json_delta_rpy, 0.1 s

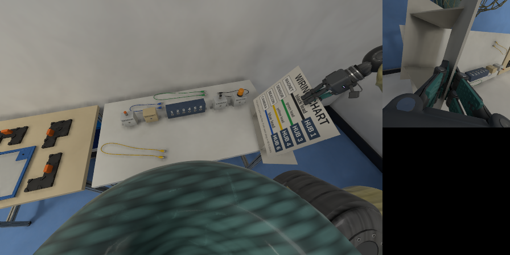R 441 -676 312, 14 48 -87, 24 83 50, 3. Base. Head -14 57. Camera 118 -53 800, 53 -11 -84, -24 -97 -2

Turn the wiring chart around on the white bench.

{"arm": {"position": {"x": 0.0, "y": 0.4, "z": -0.3}, "grip": 0.33}}
